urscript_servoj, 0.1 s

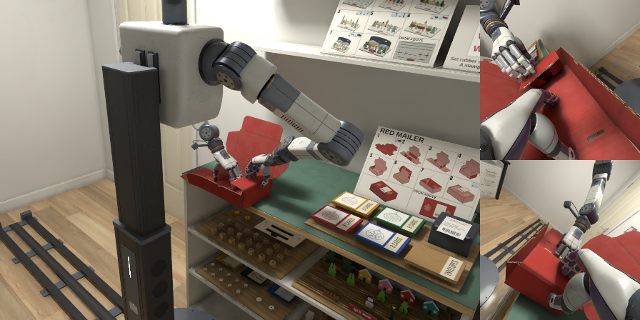R joints 37 52 -81 107 -89 31 121, 346 -93 946, 1 19 -98, 1 98 19, 53, tips 15 16 124, 20 92 126, 5 76 122, -13 79 121, -28 80 109. L joints 56 39 -114 98 -109 18 150, 344 72 875, 2 -2 -100, 0 100 -2, 96, tips 16 11 122, 21 -105 124, 4 -107 125, -13 -107 122, -28 -104 102. Torso joints 924. Base. Camera -676 -895 1590, 69 60 -40, 67 -74 4
servoj([0.6372, 0.9107, -1.4182, 1.8689, -1.5612, 0.5451, 2.1100]) # right
rq_move(115) # right
set_thumb([0.015, 0.016, 0.124]) # right
set_index([0.020, 0.092, 0.126]) # right
set_middle([0.005, 0.076, 0.122]) # right
set_ring([-0.013, 0.079, 0.121]) # right
set_little([-0.028, 0.080, 0.109]) # right
servoj([0.9780, 0.6803, -1.9820, 1.7139, -1.8943, 0.3058, 2.6177]) # left
rq_move(0) # left
set_thumb([0.016, 0.011, 0.122]) # left
set_index([0.021, -0.105, 0.124]) # left
set_middle([0.004, -0.107, 0.125]) # left
set_ring([-0.013, -0.107, 0.122]) # left
set_little([-0.028, -0.104, 0.102]) # left
set_torso([0.924])
set_base([0.000, 0.000, 0.0000])

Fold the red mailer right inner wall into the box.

servoj([0.6435, 0.8894, -1.4353, 1.8340, -1.6003, 0.5607, 2.1470]) # right
rq_move(124) # right
set_thumb([0.015, 0.017, 0.124]) # right
set_index([0.021, 0.079, 0.126]) # right
set_middle([0.004, 0.080, 0.127]) # right
servoj([0.9785, 0.6661, -2.0014, 1.6829, -1.8549, 0.3056, 2.5868]) # left
rq_move(25) # left
set_thumb([0.018, 0.008, 0.124]) # left
set_index([0.021, -0.106, 0.124]) # left
set_middle([0.006, -0.099, 0.127]) # left
set_torso([0.923])
set_base([0.000, 0.000, -0.0002])
